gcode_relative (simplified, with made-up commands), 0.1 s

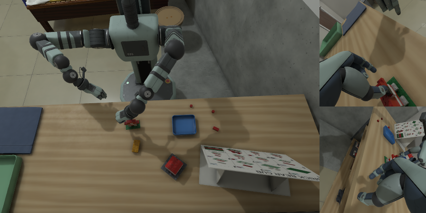R 377 -203 62, 2 4 -100, 36 93 5, 21, tips 12 15 105, 13 62 105, 5 37 62, -8 34 55. L 524 -56 75, -8 5 -100, -9 99 5, 21, tips 12 -16 104, 13 -62 105, 5 -37 62, -8 -34 55. Base. Camera 911 158 1037, -42 -3 -91, 2 100 -4

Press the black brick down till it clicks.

T1 G91 G1 X0.0 Y0.0 Z0.0 A0.0 B0.0 C0.0 S21.4
T2 G91 G1 X-0.2 Y0.8 Z-2.9 A0.0 B0.0 C0.0 S21.4
